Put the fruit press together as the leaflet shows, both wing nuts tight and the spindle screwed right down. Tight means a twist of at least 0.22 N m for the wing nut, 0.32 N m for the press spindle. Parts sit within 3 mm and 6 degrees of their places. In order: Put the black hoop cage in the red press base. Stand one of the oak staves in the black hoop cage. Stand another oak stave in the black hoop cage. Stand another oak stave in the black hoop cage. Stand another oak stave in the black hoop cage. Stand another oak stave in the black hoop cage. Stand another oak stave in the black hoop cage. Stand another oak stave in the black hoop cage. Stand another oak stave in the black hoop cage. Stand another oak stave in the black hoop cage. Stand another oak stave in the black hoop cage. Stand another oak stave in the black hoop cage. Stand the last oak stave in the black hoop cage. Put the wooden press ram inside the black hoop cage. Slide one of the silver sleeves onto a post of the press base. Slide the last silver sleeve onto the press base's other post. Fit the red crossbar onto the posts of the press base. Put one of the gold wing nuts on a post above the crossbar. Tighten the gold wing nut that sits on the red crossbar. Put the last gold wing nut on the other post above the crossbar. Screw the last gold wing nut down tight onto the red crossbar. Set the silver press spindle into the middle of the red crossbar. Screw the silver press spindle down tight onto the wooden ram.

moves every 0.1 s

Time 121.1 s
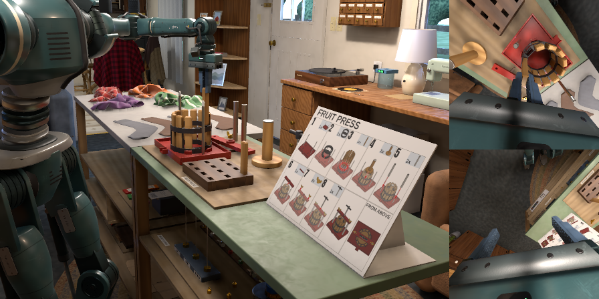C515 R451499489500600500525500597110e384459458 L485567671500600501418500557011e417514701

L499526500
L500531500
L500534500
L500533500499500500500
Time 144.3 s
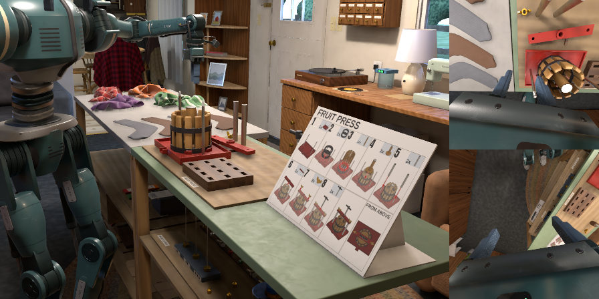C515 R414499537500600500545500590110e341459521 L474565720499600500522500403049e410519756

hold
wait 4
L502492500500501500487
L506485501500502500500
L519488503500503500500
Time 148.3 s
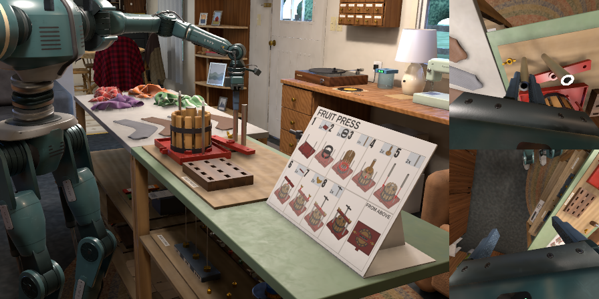C515 R414499538500600500545500590110e341459521 L513591726500600500505500400018e444512739

L500491500
L500480500
L501465500500502500500
L500454498500504500500
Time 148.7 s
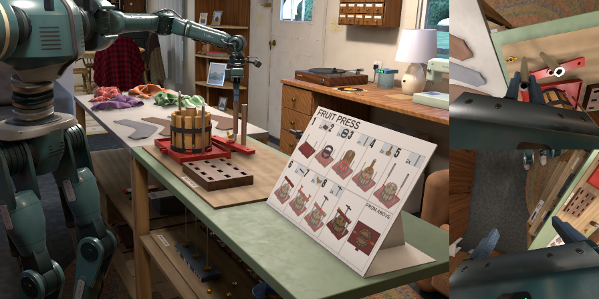C515 R414499538500600500545500590110e341459521 L513581725500600500503500400018e442511741

L497449491500509500500
L493452483500515500500
L488459472500517500500
L485467463500517500500
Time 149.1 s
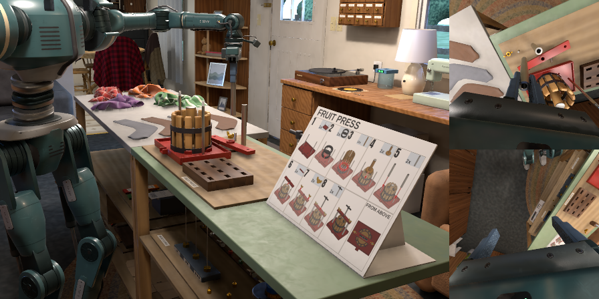C515 R414499538500600500545500590110e341459521 L509562717500600500483500401018e439508743

L483473457500517500500
L482476455500518501500
L482477454500518501500
L482477454499517500500e509491491
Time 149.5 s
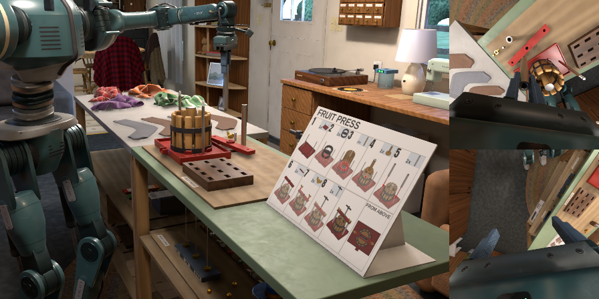C515 R414499538500600500545500590110e341459521 L502552698500600501458501409018e441507742

L481478454499517500500e511489490
L481477455500517501500e512486488
L482477454500517501500e515486485
L482477455500517500500e516487483
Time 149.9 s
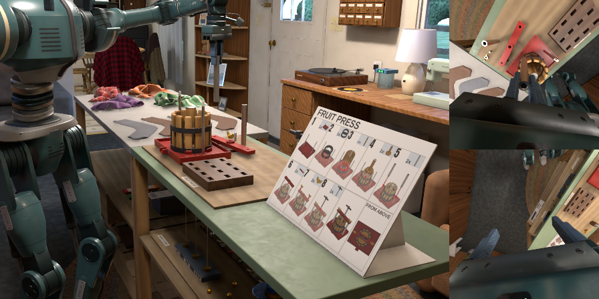C515 R414499538500600500544500590110e341459521 L494542679500600500437500422018e446501737

L482478455500517500500e516486481
L482478456499517500500e516485479
L483479459499516501500e515484478
L485483464500514501500
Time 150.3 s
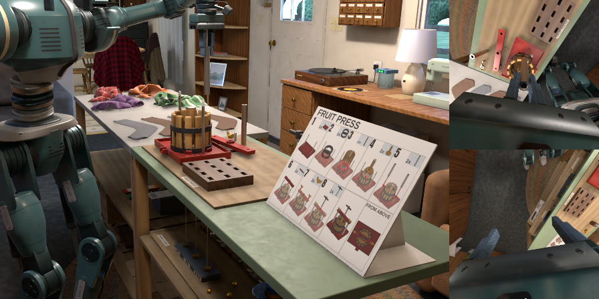C515 R414499538500600499544500590110e341459521 L486533662500600500420500440018e453495728

L490495476500510500500
L495506487500506500500
L498510496
L500508499
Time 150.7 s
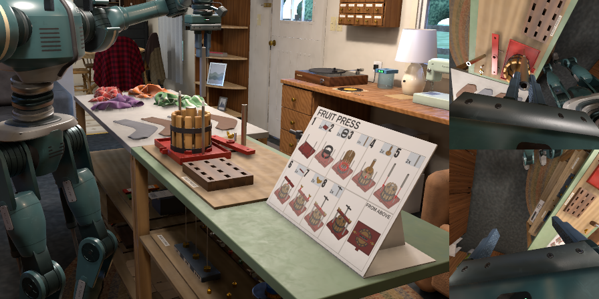C515 R414499538500600499545500590110e341459521 L484535657500600501416500446018e455494724

L501504500499500500500
L500501500
hold
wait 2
L500501500
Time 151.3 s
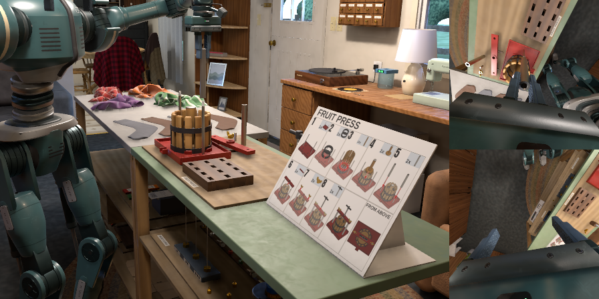C515 R414499538500600500545500590110e341459521 L484536656500600500416500446018e455494724

L500503500
L500505499
L500506499
L500506499
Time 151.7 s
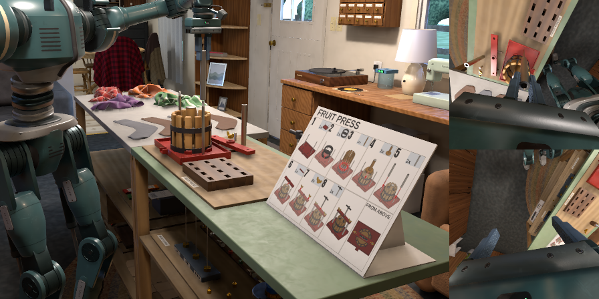C515 R414499538500600500545500590110e341459521 L484537656500600500416500446018e455495724

L500506500
L500506500
L500506500
L500505500
